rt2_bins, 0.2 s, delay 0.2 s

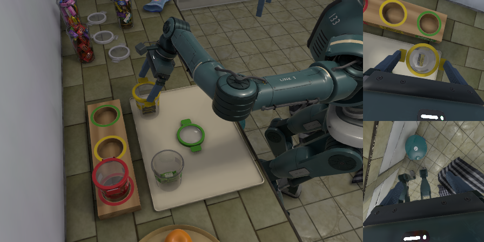R 371 -190 194, 0 0 -100, 0 -100 0, 110. L 569 355 134, 34 36 -87, 71 -70 -1, 110. Base. Camera 146 897 772, 31 -56 -77, -88 -48 0

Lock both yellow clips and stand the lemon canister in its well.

0 128 128 128 128 128 128 0 128 128 120 128 128 128 1 128 128 128
